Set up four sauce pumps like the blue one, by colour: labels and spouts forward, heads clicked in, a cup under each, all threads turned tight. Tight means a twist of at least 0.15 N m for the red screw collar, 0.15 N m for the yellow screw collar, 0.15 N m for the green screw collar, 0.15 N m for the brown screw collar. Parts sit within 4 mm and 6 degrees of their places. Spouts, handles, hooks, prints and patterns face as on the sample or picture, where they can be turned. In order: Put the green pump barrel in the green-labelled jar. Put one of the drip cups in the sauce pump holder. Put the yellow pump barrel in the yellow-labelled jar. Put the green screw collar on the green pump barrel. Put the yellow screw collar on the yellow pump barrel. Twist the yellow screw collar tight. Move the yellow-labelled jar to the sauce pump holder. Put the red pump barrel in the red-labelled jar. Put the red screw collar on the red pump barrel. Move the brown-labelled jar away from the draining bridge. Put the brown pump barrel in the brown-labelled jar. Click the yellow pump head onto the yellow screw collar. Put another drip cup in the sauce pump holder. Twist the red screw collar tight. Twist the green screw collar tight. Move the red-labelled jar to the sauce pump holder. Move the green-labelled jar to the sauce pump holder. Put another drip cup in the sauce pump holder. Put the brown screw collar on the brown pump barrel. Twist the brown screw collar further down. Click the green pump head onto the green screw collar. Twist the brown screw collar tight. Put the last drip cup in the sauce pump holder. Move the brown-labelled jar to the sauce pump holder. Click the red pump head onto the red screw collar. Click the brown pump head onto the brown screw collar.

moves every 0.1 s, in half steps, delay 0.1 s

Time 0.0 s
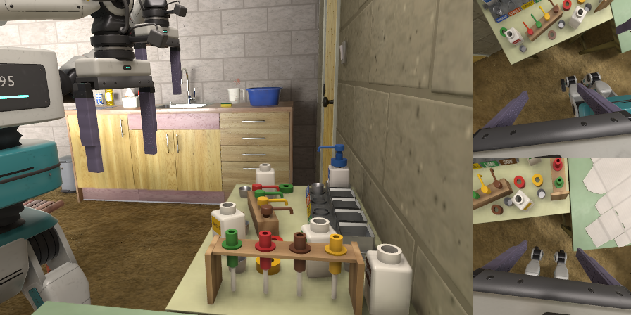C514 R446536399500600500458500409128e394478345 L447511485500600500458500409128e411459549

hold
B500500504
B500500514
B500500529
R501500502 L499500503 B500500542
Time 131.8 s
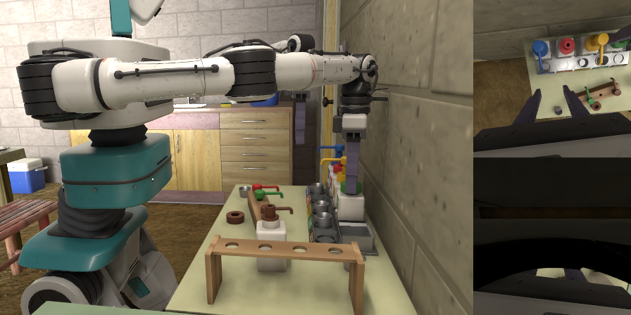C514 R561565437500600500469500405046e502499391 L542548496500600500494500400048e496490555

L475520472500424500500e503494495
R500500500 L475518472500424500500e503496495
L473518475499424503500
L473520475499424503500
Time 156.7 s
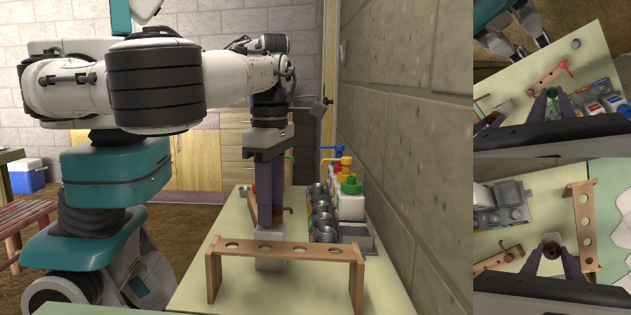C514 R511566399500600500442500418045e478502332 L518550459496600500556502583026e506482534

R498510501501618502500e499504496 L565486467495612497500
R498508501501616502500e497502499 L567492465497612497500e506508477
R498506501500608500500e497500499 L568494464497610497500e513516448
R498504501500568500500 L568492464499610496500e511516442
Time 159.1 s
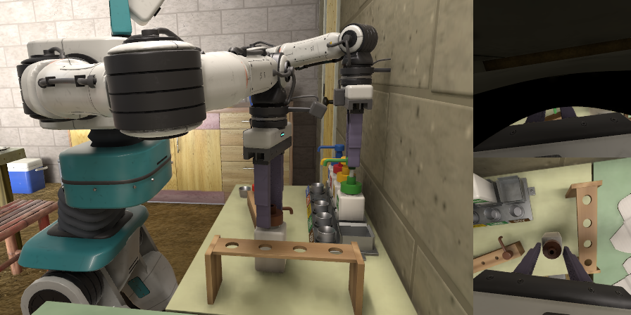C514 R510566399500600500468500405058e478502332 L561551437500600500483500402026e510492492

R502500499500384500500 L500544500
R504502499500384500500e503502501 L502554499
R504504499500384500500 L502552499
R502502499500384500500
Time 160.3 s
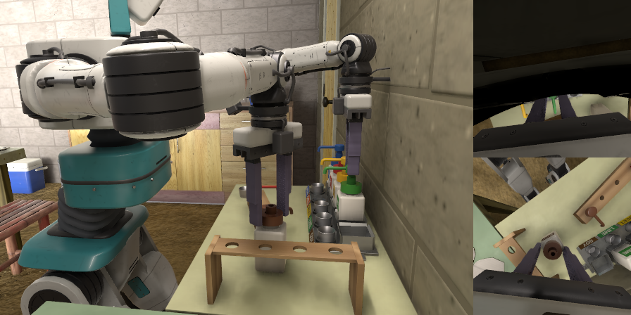C514 R510566399500600500571500570058e478503332 L561555437501600500483500402026e511494493

R504502501500384500500e499500498
R504502501500384500500
R504502499500384500500
R504502499500384500500e500498500
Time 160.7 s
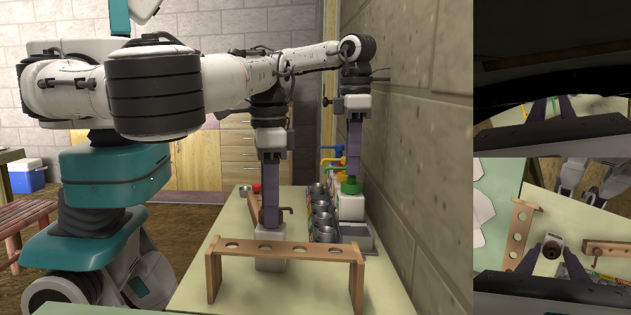C514 R510566399500600500490500599058e478503332 L561555437501600500483500402026e511494493

R502502499500384500500
R502502499501392502480
R504502499501434502500
R504502501500478500500
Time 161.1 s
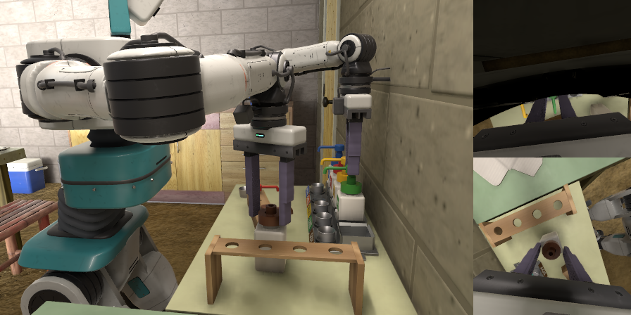C514 R510566399500600500425500566058e478504332 L561555437501600500483500402026e511494493

hold
hold
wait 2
R504502499501500502492
hold
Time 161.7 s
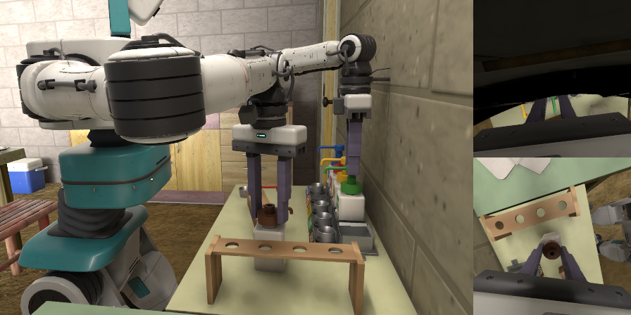C514 R510566400500600500418500558045e478504332 L561555437501600500483500402026e511494493

hold
R504502499500500500500
hold
R504504499500526500500 L500528500
R504506499500574500500e500496500 L500520500
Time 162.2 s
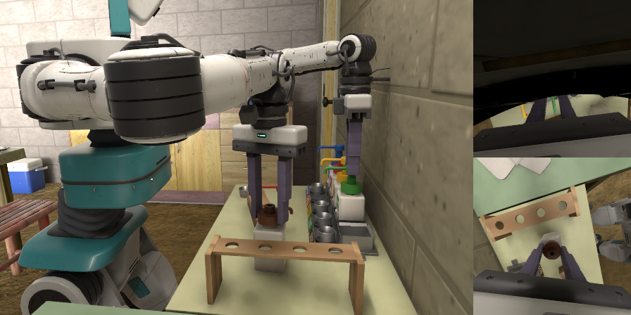C514 R510566399500600500420500560045e478504332 L561555437501600500483500402026e511494493

R502508499501606502500 L500512500
R502510499500616500500 L500504500
R502512499500618500500 L500502500501500502516
R502512499500618500500e500502500
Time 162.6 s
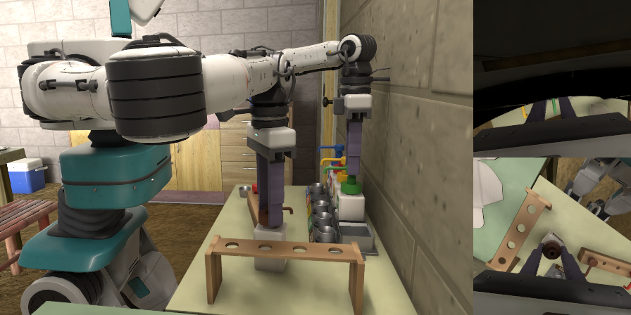C514 R511566400500600500486500599045e478504332 L561555437500600500483500402026e511494493

R501512497500618500500e500496500
R501512497500618500500 L502500499
R501512497500618500500 L502500499
R501512497500616500500
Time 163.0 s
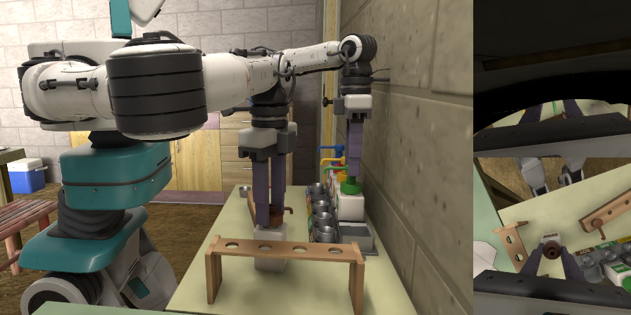C514 R511566400500600500560500580045e478503332 L561555437500600500483500402042e511494493

R501512497500616500500e500500500
R499512498500618500500
R499512498500618500500 L501484502
R499512496500618500500 L497454503
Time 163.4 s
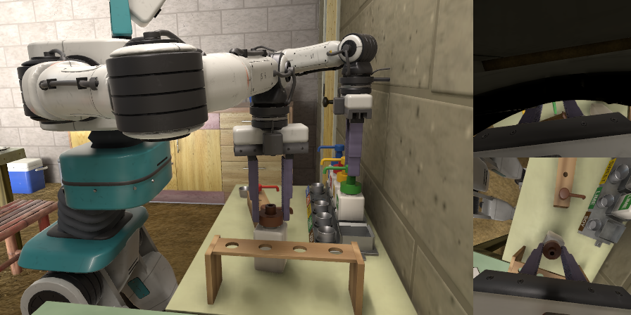C514 R511566400500600500600500493045e478503332 L561555437500600500483500402042e511494493

R499512496500616500500 L483444518500500500508
R499512498500614500500e499498498 L459460544
R499512498499614503500 L440484564
R497512499501616502500 L433506573
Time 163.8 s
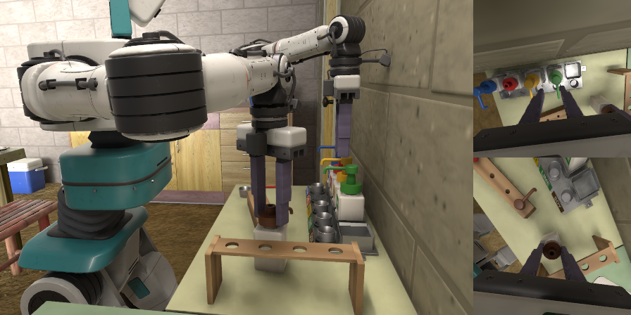C514 R511566400500600500558500419045e478503332 L555545444500600500483500402042e511489501

R497512499500616500500 L429522576
R497512499501616502500 L427528577e484508605
R497512499501618502500 L427528577
R497512499500618500500 L427528577
